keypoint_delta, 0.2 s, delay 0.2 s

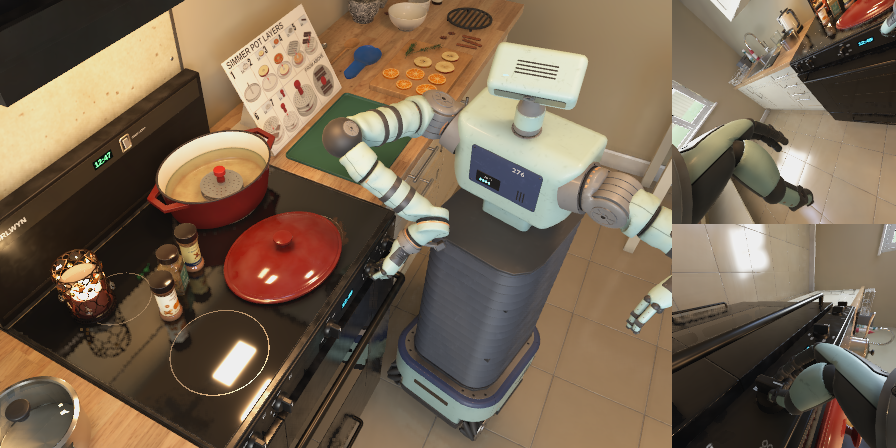R 110 1121 943, -48 74 47, -47 23 -85, 7, tips 13 30 104, 19 49 105, 5 49 102. L 586 890 632, 0 100 0, 85 0 53, 62, tips 13 -2 104, 20 -77 106, 5 -76 105. Base. Camera 1996, 0 71 70, 100 -1 0

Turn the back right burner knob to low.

R486510477518480532526486547t505534480i498478490m499491496 L499500500t501501501i500500500m500500500 B500500500
